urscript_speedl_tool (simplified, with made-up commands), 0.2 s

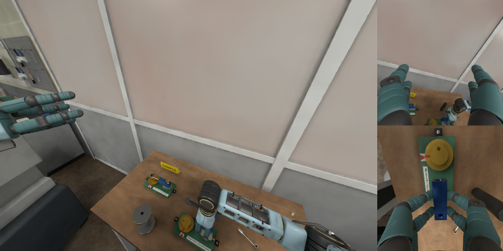R 70 629 246, 1 100 0, 46 -1 89, 17, tips 19 -17 130, 19 17 131, -19 17 131, -19 -16 131. L -279 116 269, 62 7 78, 73 -41 -55, 112, tips 19 66 131, 19 -66 131, -19 -66 131, -19 66 131. Base. Camera 736, 0 50 86, 100 0 0

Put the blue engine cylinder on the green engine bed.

right: speedl(in_tool([-0.004, 0.002, 0.022, -0.02, 0.05, 0.00]), a=5)
right: rq_move(250)
right: set_thumb([0.000, 0.000, 0.000])
right: set_index([0.000, 0.000, 0.000])
right: set_middle([0.000, 0.000, 0.000])
right: set_ring([0.000, 0.000, 0.000])
left: speedl(in_tool([0.000, 0.000, 0.000, 0.00, 0.00, 0.00]), a=5)
left: rq_move(0)
left: set_thumb([0.000, 0.000, 0.000])
left: set_index([0.000, 0.000, 0.000])
left: set_middle([0.000, 0.000, 0.000])
left: set_ring([0.000, 0.000, 0.000])
set_base([0.000, 0.000, 0.00])
